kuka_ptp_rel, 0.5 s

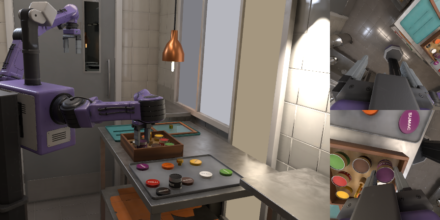R joints 112 70 68 121 64 102 -61, 431 -275 78, 0 0 -100, -98 20 0, 49. L joints 160 5 -4 51 52 -141 48, 499 309 472, 0 0 -100, 0 -100 0, 94. Torso joints 765. Base. Camera -670 -1158 561, 80 55 -22, 57 -82 4

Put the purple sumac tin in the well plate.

R: PTP_REL {A1 -2.37, A2 -0.33, A3 -1.07, A4 -0.09, A5 -0.73, A6 -3.42, A7 1.88}
R: GRIP(39.9)
